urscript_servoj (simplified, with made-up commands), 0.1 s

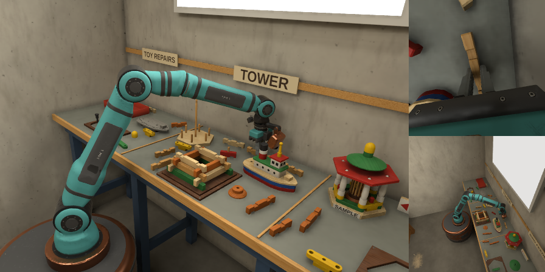R joints 6 23 85 1 69 64, 882 -74 25, 6 2 -100, 94 34 7, 15. Base. Camera 155 -1129 636, 36 85 -40, 93 -38 4
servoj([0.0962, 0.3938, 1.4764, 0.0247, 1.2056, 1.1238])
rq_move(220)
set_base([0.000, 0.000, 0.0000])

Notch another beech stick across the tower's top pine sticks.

servoj([0.0965, 0.3921, 1.4684, 0.0237, 1.2146, 1.1242])
rq_move(255)
